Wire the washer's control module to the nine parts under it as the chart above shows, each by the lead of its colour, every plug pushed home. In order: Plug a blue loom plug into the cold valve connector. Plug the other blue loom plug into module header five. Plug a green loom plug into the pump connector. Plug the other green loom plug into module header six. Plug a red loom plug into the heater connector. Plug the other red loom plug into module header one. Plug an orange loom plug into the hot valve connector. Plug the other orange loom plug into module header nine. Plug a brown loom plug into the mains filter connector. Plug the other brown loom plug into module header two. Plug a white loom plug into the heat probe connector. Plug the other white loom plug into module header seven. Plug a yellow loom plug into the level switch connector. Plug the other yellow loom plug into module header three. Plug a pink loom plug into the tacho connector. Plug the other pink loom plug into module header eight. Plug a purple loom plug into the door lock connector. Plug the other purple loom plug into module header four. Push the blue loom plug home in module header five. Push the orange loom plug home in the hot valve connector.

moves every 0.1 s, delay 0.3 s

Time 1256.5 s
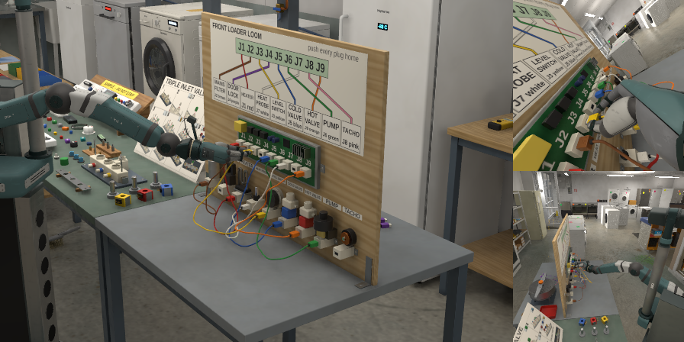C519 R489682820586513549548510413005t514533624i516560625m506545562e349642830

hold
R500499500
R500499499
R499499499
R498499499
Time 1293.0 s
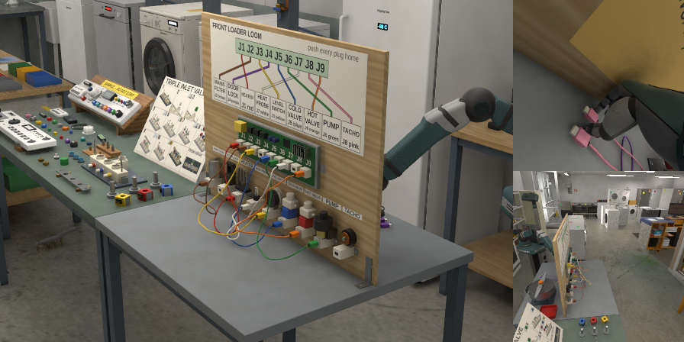C519 R555743780496598520402500480014t515526624i515567625m506543575e653635776

hold
Rt500504500i500496500
Rt500504500i500496500
Rt500504500
Rt500502499m500500499
Rt501506498i501494498m500500497
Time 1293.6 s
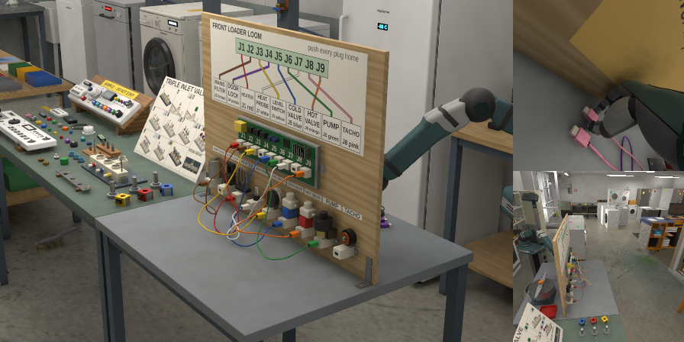C519 R555743780496598520402500480008t515531624i515564625m506543575e653635776

Rt501510497i502490497
Rm500500497
Rt501510497i502490497m500500497
Rt501510497i501490497m500500497
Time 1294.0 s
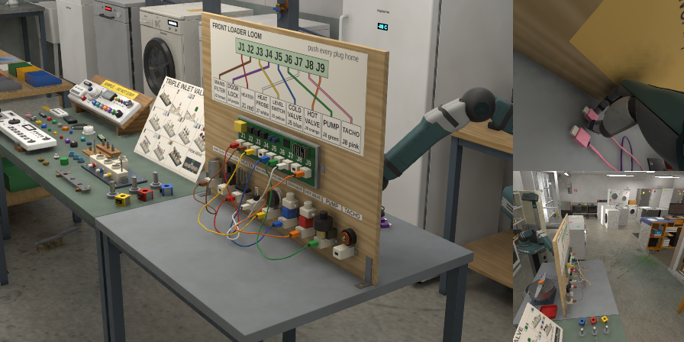C519 R555743780496598520402500480005t515533624i515562625m506544573e653635776

Rm500500497
hold
Rm500500497
R501496501t501514496i502486496m500500497
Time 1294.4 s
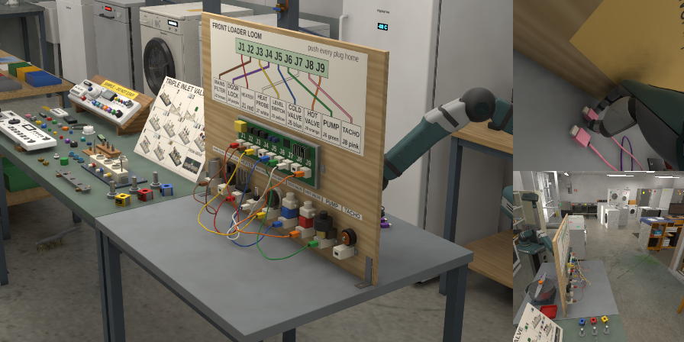C519 R555743780496598520402500480004t515533624i516561625m506544570e653635776

R503490502t501515495i502485495m500500497
R505480504500501500500m500500497
R506468508499502501500
R506460513499504501500
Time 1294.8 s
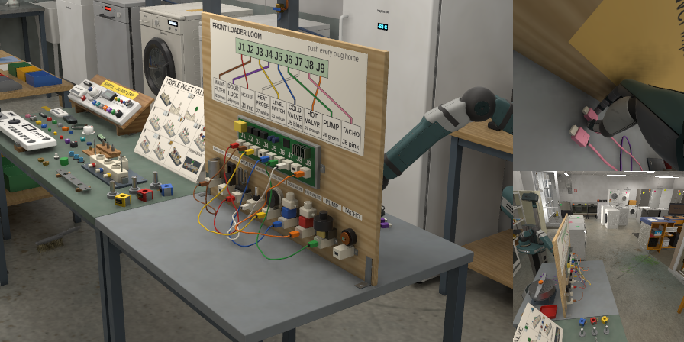C519 R555742781496598520402500480004t515533624i515561625m507544566e653634776

R503456519497506502500m500501498
R499455523497508503500
R498455525496509503500
R498455526496510504500
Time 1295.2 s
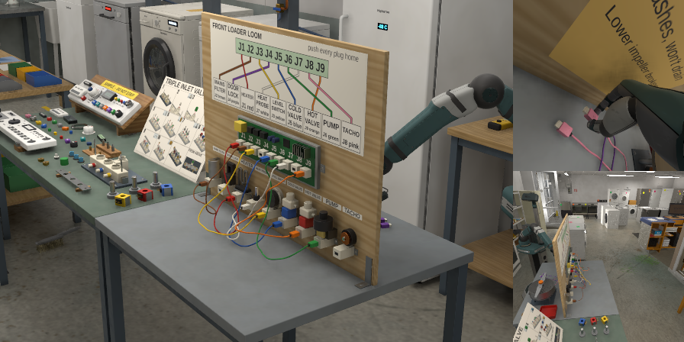C519 R558728785495598518401498484004t515534624i515561625m507544564e658625777

R498456526496509504500
R498456526496509504500
R498455526496509504500
R498455527496509505500
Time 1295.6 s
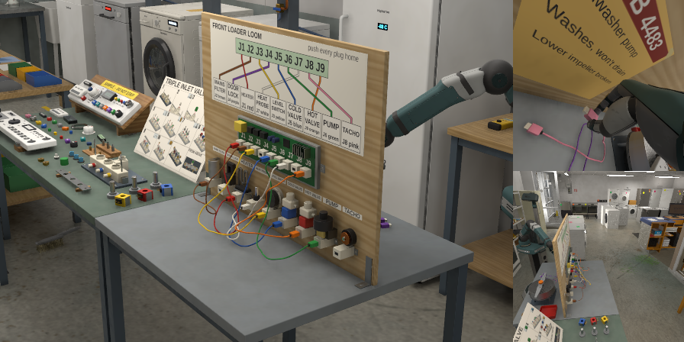C519 R557708795492599513400492499004t515534624i515561625m507545562e665616780

R497455526496510505500
R496456526495511506500
R496456526493512507500
R496456527492513509500
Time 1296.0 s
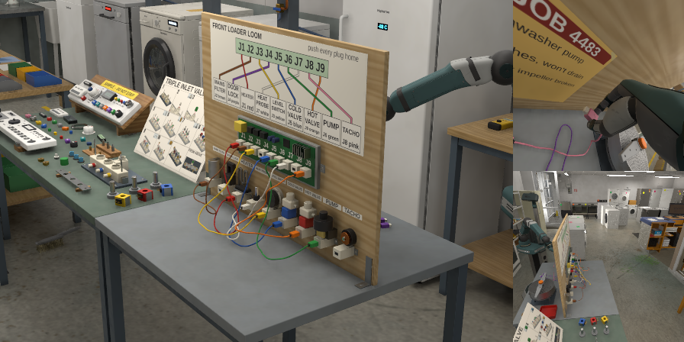C519 R556689806487599509402485513004t515534624i515561625m507545562e672610783

R495457527491513510500
R494457527491514511500
R493457527490514511500
R494457527489514512500
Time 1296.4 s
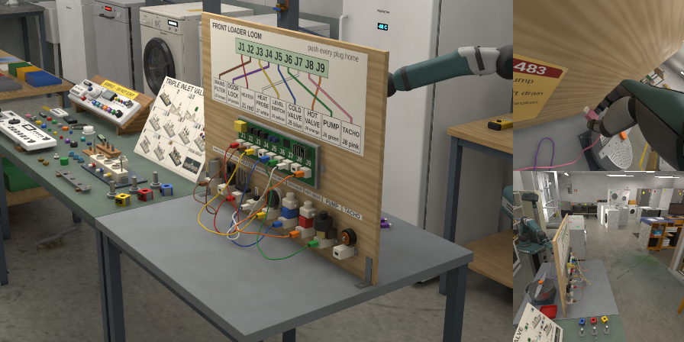C519 R553670817476597502409477533004t515534624i515561625m507545562e676607786

R494458526489513513500
R495456525489513513500
R496455522488512514500
R498454518486512515500
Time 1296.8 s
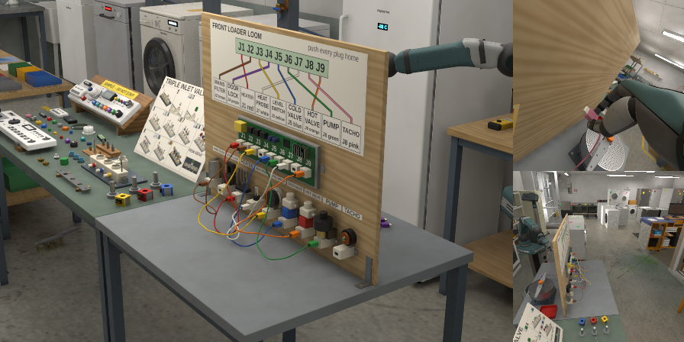C519 R550650828459591493423469555004t515534624i515561625m507545562e679606789

R501453513485512515500
R504452508483511516500
R505452504482510516500
R506451502481509517500
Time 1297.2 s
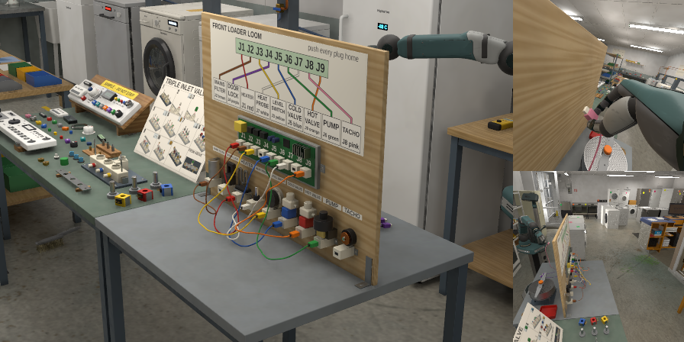C519 R548630836439578486442467574004t515534624i515561625m507545562e680605791

R506452501481508517500
R506457500482507515500
R505464500485505513500
R503475500490503509500
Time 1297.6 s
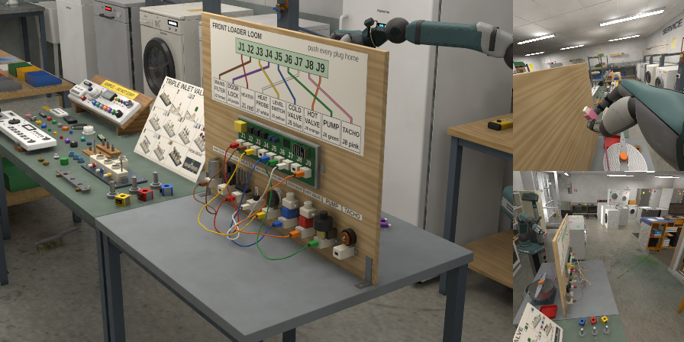C519 R549608837419555479461478589004t515534624i515561625m507545562e684602790

R501489500
R500498500499500501500
hold
hold
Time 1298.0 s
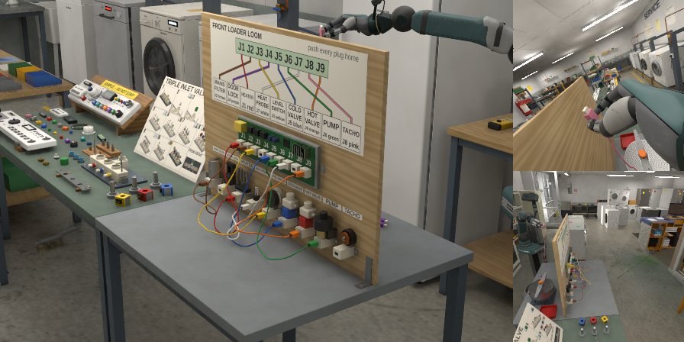C519 R550595837410537476470489595004t515534624i515561625m507545562e687600789

hold
hold
hold
hold
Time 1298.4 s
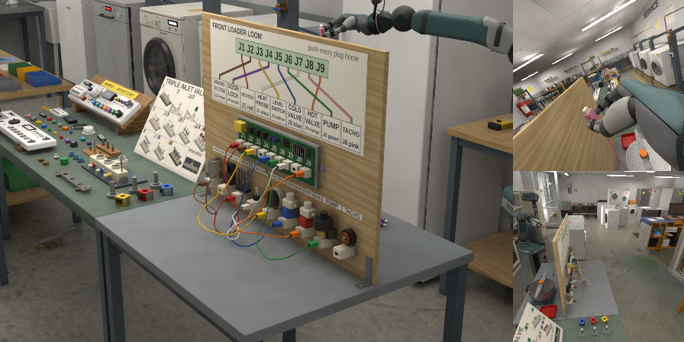C519 R550594837410536476470490595004t515534624i515561625m507545562e687600789

hold
hold
hold
hold
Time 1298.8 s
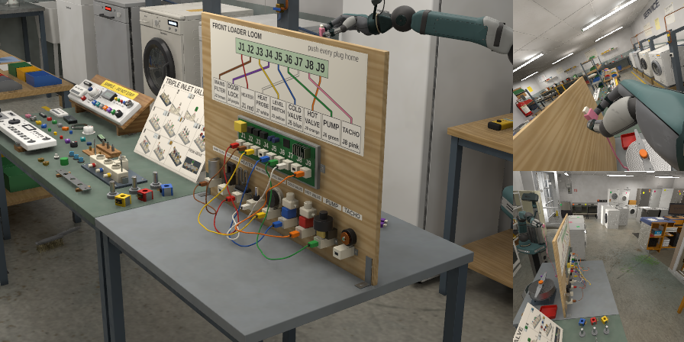C519 R550594837410536476470490595004t515534624i515561625m507545562e687600789

hold
hold
hold
hold
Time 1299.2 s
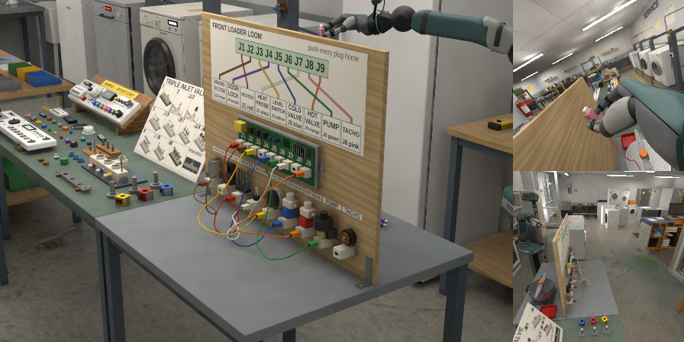C519 R550594837410536476470489595004t515534624i515561625m507545562e687600789

hold
hold
hold
Rt503515495i503484494
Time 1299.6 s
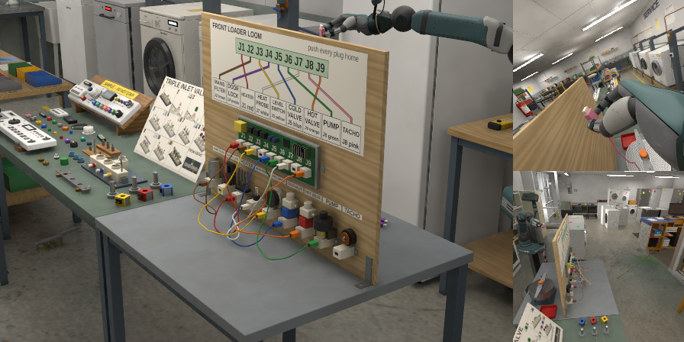C519 R550594837410536476470489595004t515534624i515561625m507545562e687600789

hold
hold
hold
hold
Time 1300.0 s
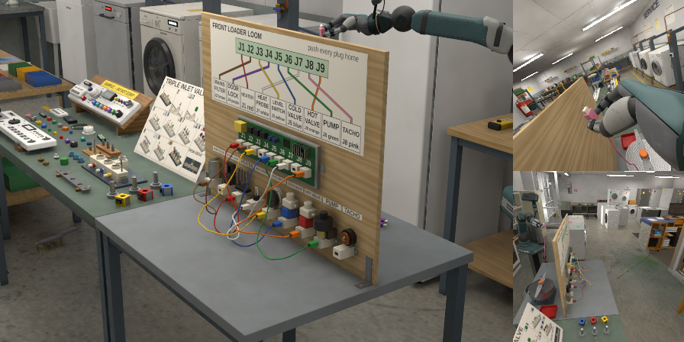C519 R550594837410536476470489595004t515534624i515561625m507545562e687600789

hold
hold
hold
hold
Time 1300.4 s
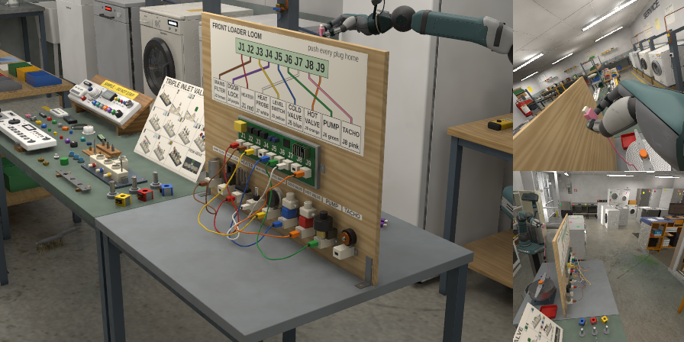C519 R550594837410536476470489595004t516533624i516561625m507545562e687600789

hold
hold
hold
hold
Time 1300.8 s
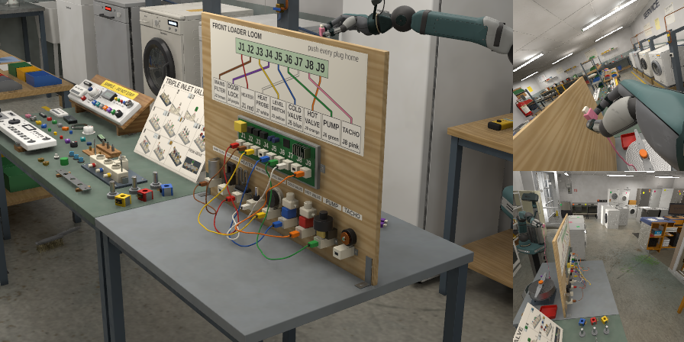C519 R550594837410536476470489595004t516533624i516561625m507545562e687600789

hold
hold
Rt501515495
hold
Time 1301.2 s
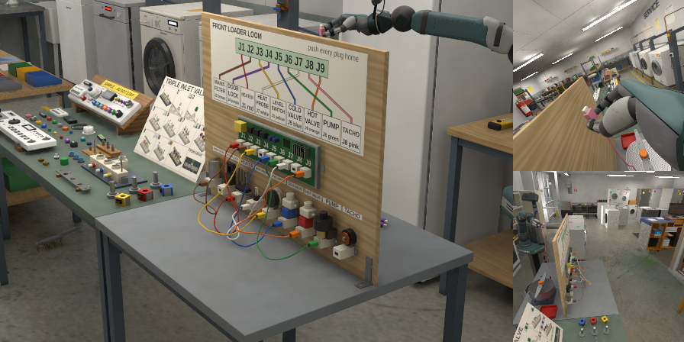C519 R550594837410536476470489595004t516533624i516561625m507545562e687600789

hold
hold
hold
hold
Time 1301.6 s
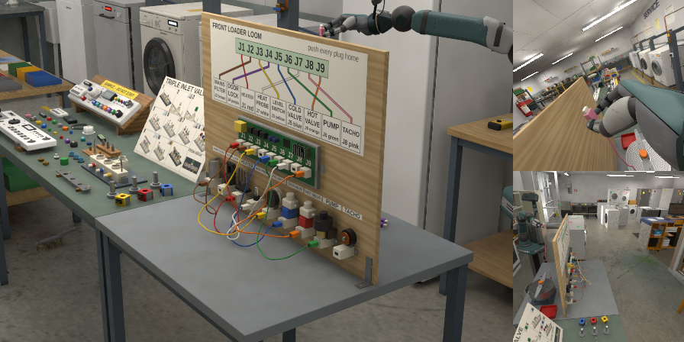C519 R550594837410536476470489595004t516533624i516561625m507545562e687600789

hold
hold
hold
R510500489499499501500
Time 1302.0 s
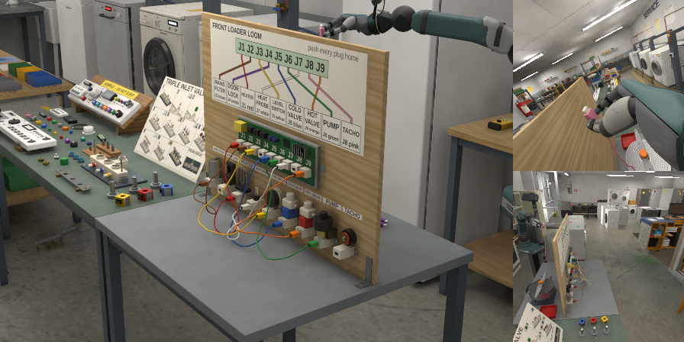C519 R550594837410536476470489595004t516533624i516560625m507545562e687600789

R520500477497498502500
R528499468497498502500
R530500466496497502500
R530501466496497502500
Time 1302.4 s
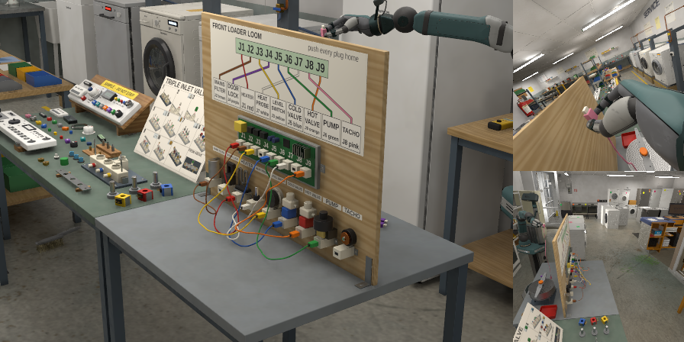C519 R552595834410535475470490595004t516533624i516561625m507545562e689599788

R532501465496497502500
R534500465496497502500
R534500467495497502500
R534500468495497501500
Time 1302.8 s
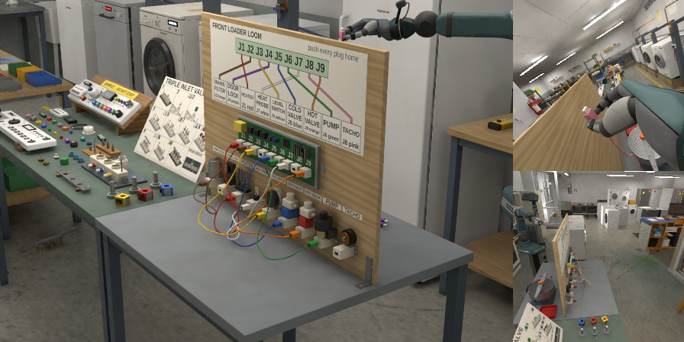C519 R564594821409530470467494594004t516533624i516560625m507545562e705591780

R535500469496497501500
R537500470496497502500
R537501471496497502500
R533501475496497501500
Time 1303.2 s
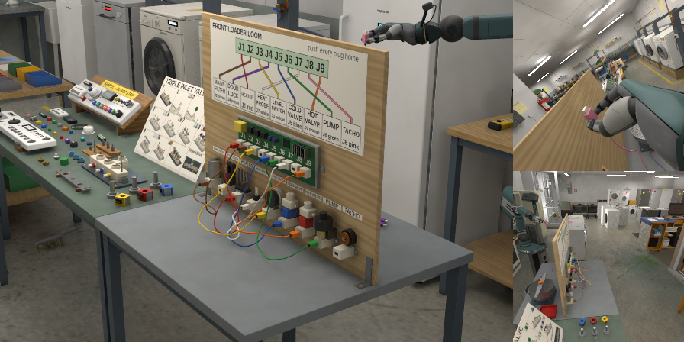C519 R578594806410525465463499593004t516533624i516560625m507545562e722587774

R527500479496497501500
R515500488
hold
hold
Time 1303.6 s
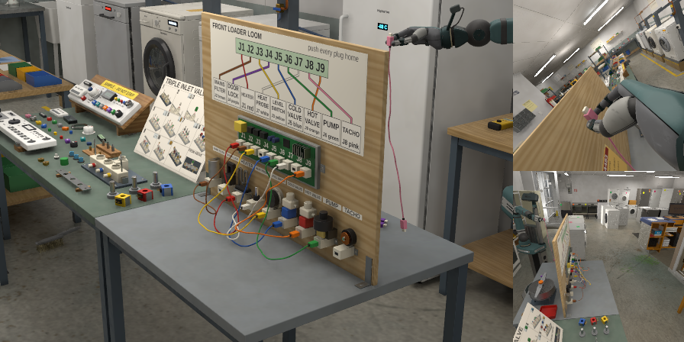C519 R596594793411519459459504591004t516533624i516560625m507545562e739587769

R499500499
hold
hold
hold
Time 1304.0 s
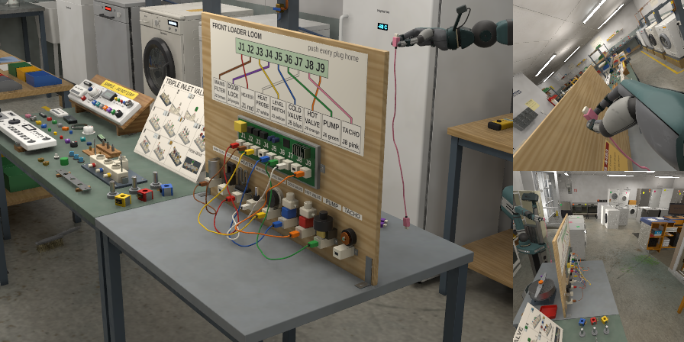C519 R598595791411518458458505591004t516533624i516560625m507545562e743588768

hold
hold
hold
B497500497
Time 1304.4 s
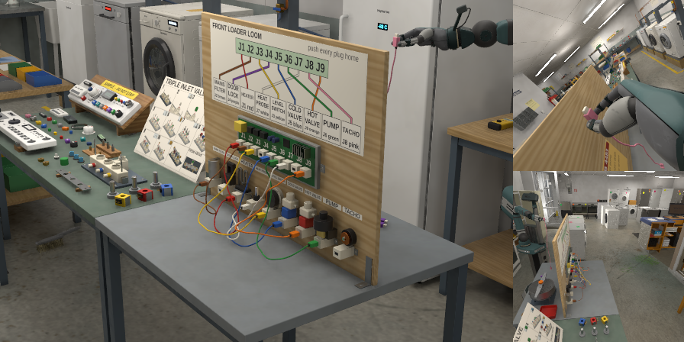C519 R598594791411518458458505591004t516533624i516560625m507545562e743588768

B492500494
B487500490
B482500486
B477500482
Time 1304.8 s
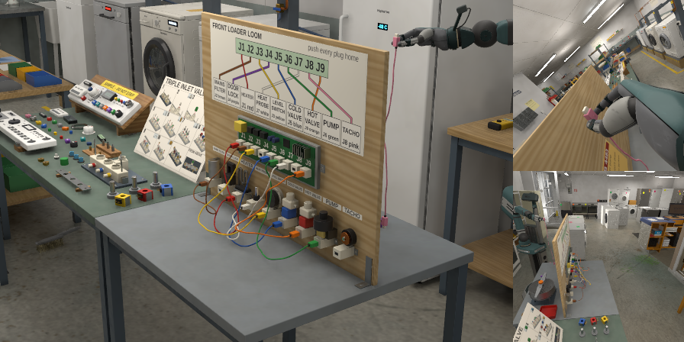C519 R598594791411518458459505591004t516533624i516560625m507545562e743588768

B473501479
B468501475
B464501474
R500500500 B460501471
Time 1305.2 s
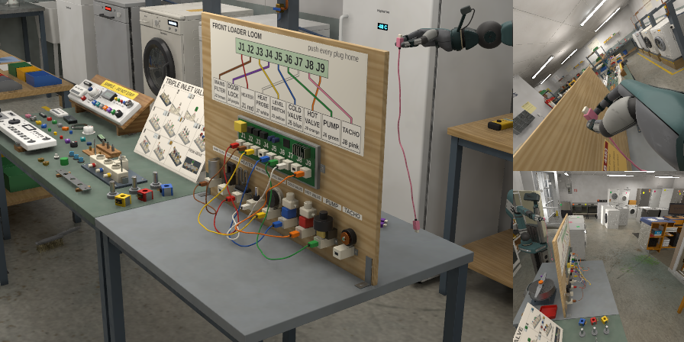C519 R600594788409518462462505593004t516533624i516560625m507545562e745588760

B456501467
B451502464
B448502461
B445502460
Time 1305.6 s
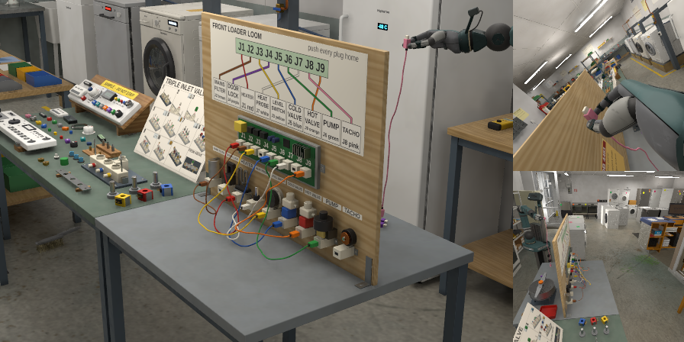C519 R604594783406518470471505595004t516533624i516560625m507545562e746588744

R500500501500500500500 B441502457
B438503454
B436503452
R501500501 B433503451
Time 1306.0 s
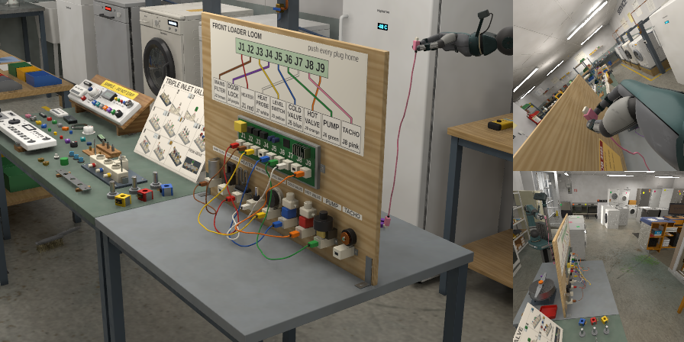C519 R610595775403518482482505598004t516533624i516560625m507545562e745588720

B431503450
B429504448
B427504446
B427504447
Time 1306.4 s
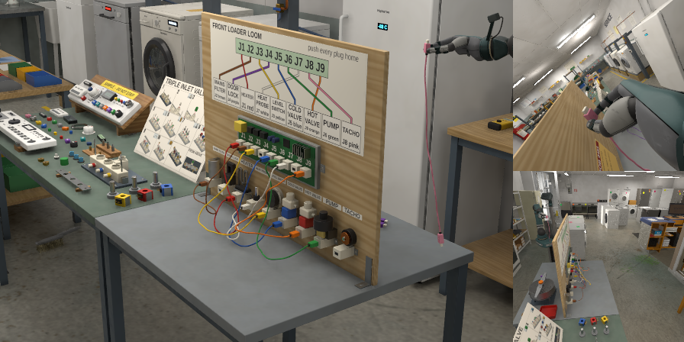C519 R615594765402518496497505600004t516533624i516560625m507545562e740588690

B427504447
B426504446
B425504445
B425504446
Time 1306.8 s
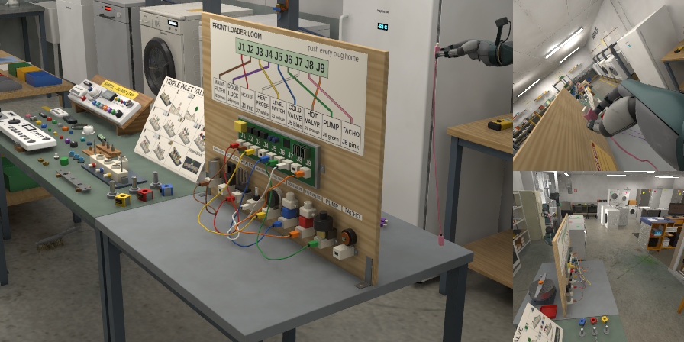C519 R618594751403518513514504599004t516533624i516560625m507545562e730588658

B426504446
B427504446
B428504447
B429504449
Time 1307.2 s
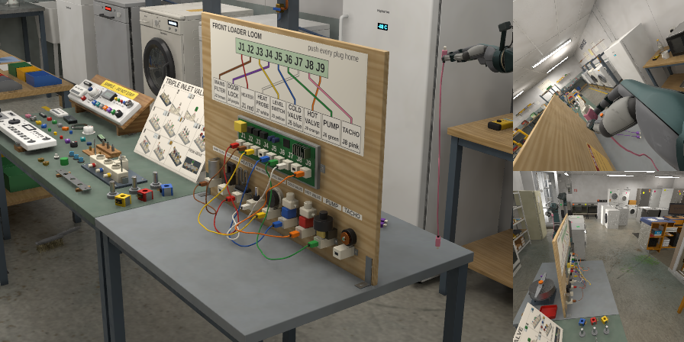C519 R620594738406518529530504595004t516533624i516560625m507545562e714588626

B431504450
B433504451
B435503454
B437503456
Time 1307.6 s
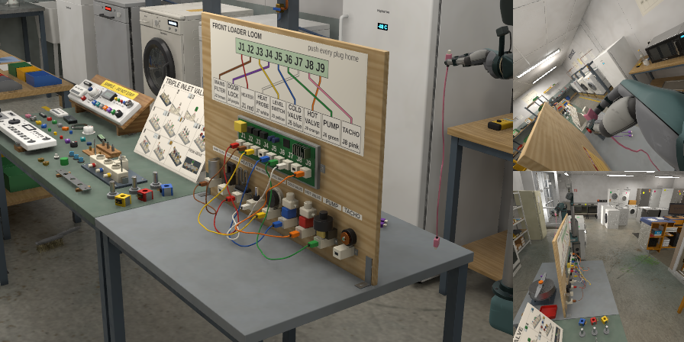C519 R619594726411518542544504590004t516533624i516560625m507545562e694588599

B441503457
B445503459
B448503463
R500500501 B451502466
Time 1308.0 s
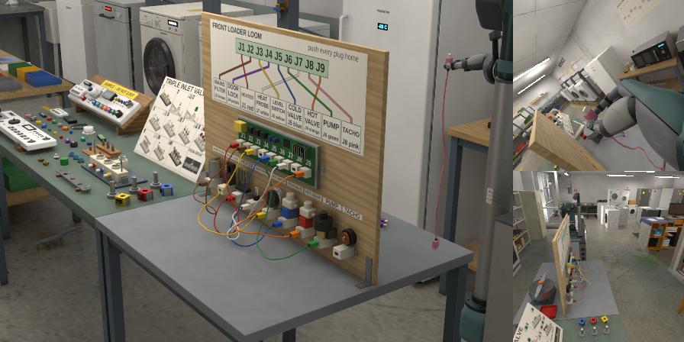C519 R617594715418518555556504582004t516533624i516560625m507545562e671588578

B454502470
B459502472
B464501476
B468501480
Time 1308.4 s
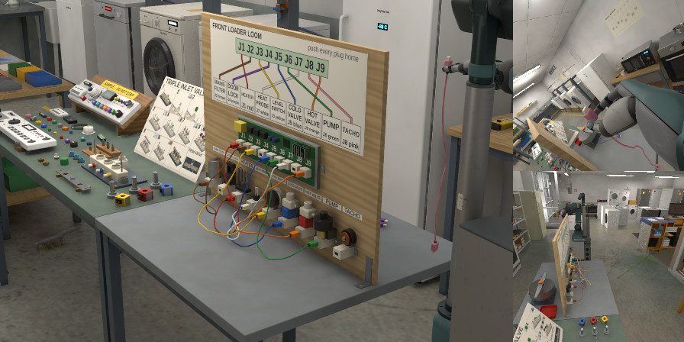C519 R613594705427518565567504574004t516533624i516560625m507545562e651588563

R500500500 B472501483
R499500500 B477501486
B482501490
B486500493
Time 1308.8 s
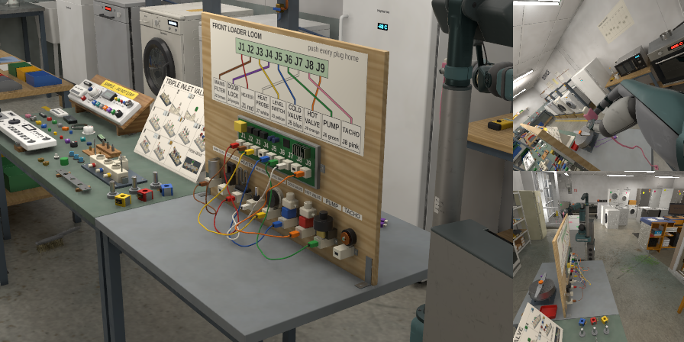C519 R611594700432518571572505569004t516533624i516560625m507545562e636588555

B491500495
hold
B498500497
B496500495
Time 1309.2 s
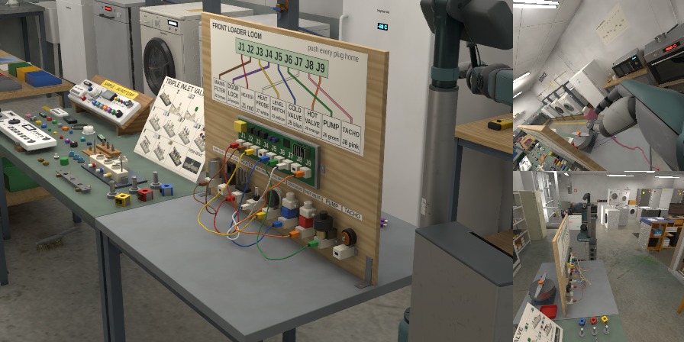C519 R608594697434518573575505566004t516533624i516560625m507545562e628588551

R499499499 B491500492
B487501490
B483501489
B480501490
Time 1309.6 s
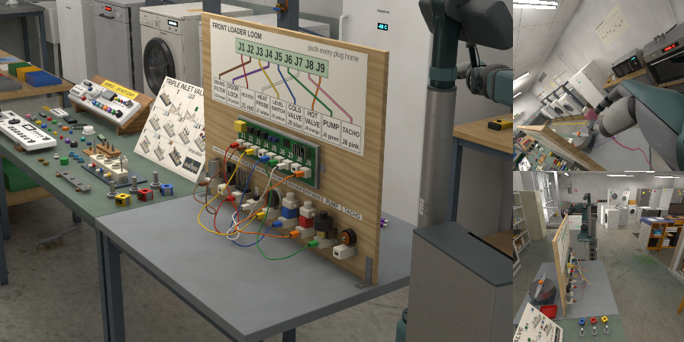C519 R608595696435518574576505565004t516533624i516560625m507545562e626588550

B476500488
B472501485
B469501482
B466501481
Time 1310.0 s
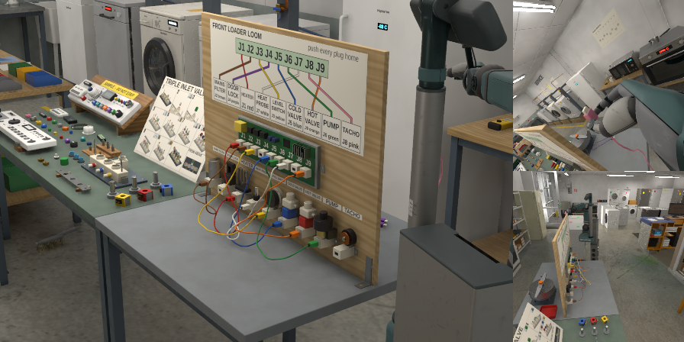C519 R607594693438518577578505562004t516533624i516560625m507545562e619588547

B462501480
B458501476
R499500499 B455501474
B452501472
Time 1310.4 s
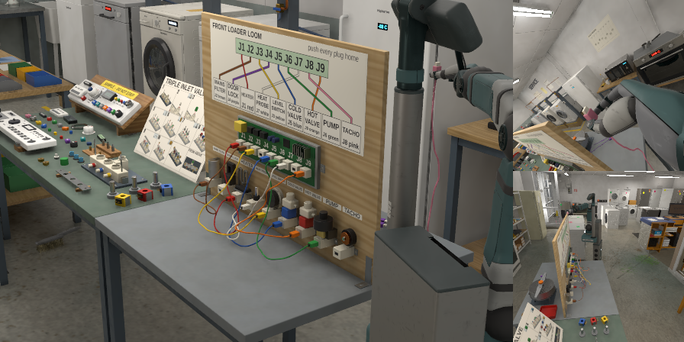C519 R603594689443518580582505557004t516533624i516560625m507545562e606588542

R501500500 B449501469
B447501466
B444501464
B441501461
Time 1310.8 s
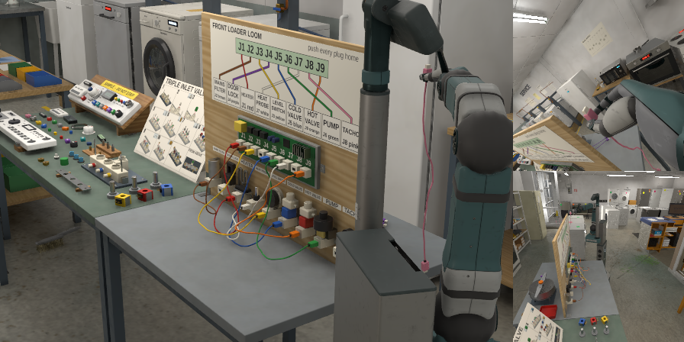C519 R595594682451518585587505549004t516533624i516560625m507545562e586588536

B439502459
B436502456
B434502456
B433502455
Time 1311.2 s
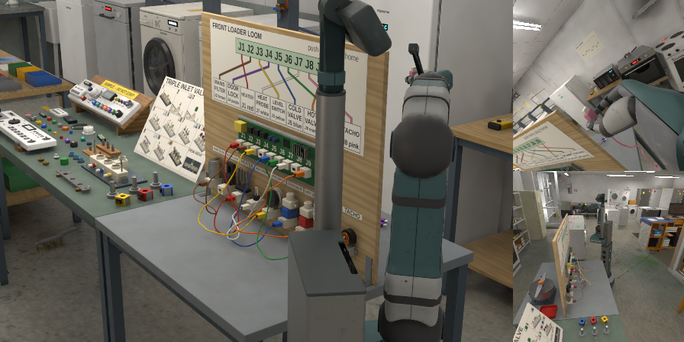C519 R586594675461518590592505538004t516533624i516560625m507545562e561588531

B431503452
R501500500 B430503451
B429503452
B427503451
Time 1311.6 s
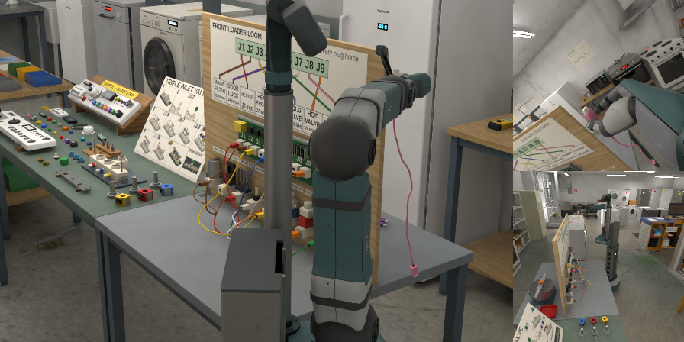C519 R574594669474518595597505525004t516533624i516560625m507545562e530588529

R501500500t502514495 B425504449
B425504449
B425504451
B425504451
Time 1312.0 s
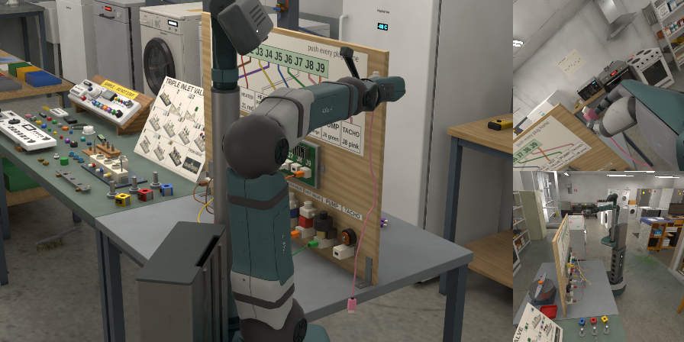C519 R561594663489518598599505510004t516533624i516560625m507545562e497588532

B424504450
B424504450
B424504450
B426504450
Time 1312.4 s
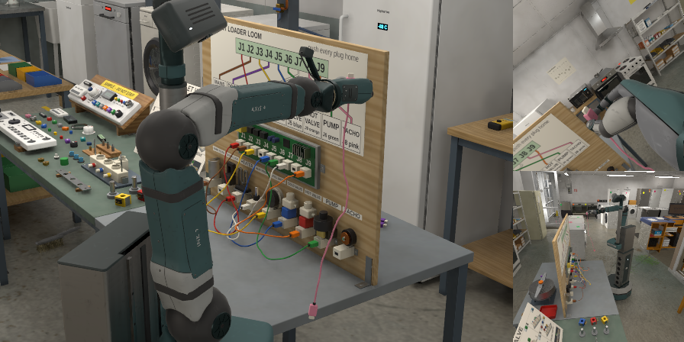C519 R549594660503518598600505497005t516533624i516560625m507545562e462588540

B426504451
B427504452
B427503453
B429503455
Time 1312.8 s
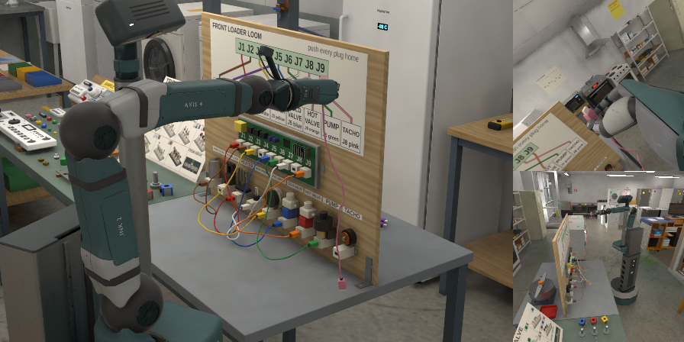C519 R532594658520518596598504479005t516533624i516560625m507545562e430588554

B430503455
B432503455
B434503457
B436503458
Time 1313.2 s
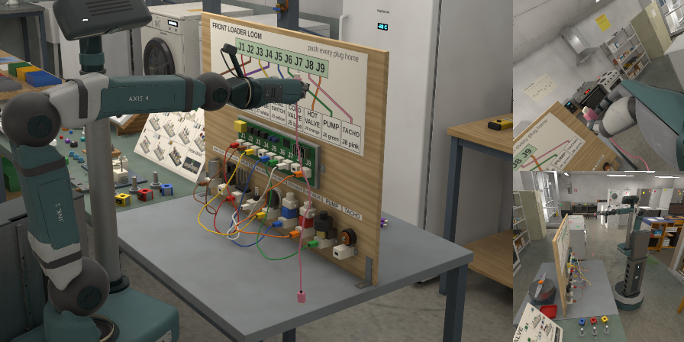C519 R517594660534518592593504465005t516533624i516560625m507545562e401588571

B438502461
B440502463
B443502463
B446502464
